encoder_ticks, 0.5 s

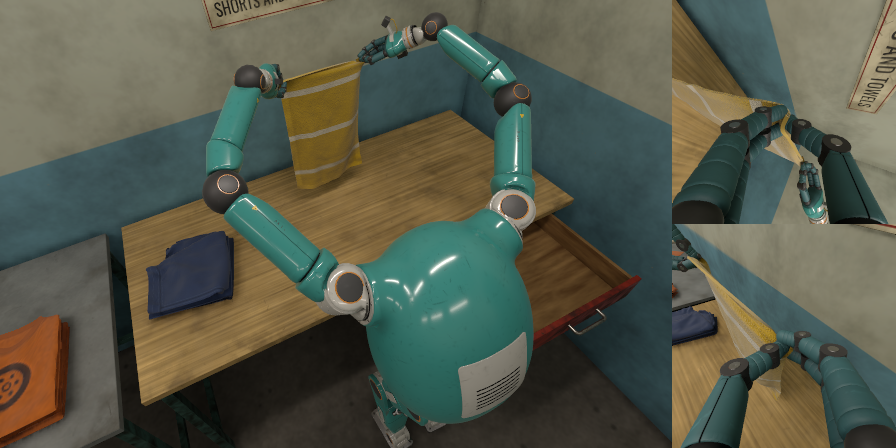R joints 128 68 -76 63 124 -55 61, 690 -171 1337, 65 62 -44, 74 -65 17, 0, tips 0 -2 145, 12 0 145, -12 9 148. L joints 142 64 -95 71 -63 46 4, 687 113 1340, 73 -50 -47, 39 -27 88, 0, tips 0 6 146, 12 -4 148, -12 -5 147. Torso joints 441. Base. Camera -370 388 1871, 63 -24 -73, -43 -90 -8
3507,2821,1180,2763,3464,1425,2739,0,0,-2,145,12,0,145,-12,9,148,3659,2774,973,2853,1327,2566,2097,0,0,6,146,12,-4,148,-12,-5,147,441,0,0,2048

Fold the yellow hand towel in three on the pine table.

3507,2824,1180,2763,3464,1423,2738,0,0,20,131,12,-12,138,-12,-12,138,3659,2777,973,2854,1328,2567,2097,0,0,-20,131,12,17,136,-12,16,137,441,0,0,2048
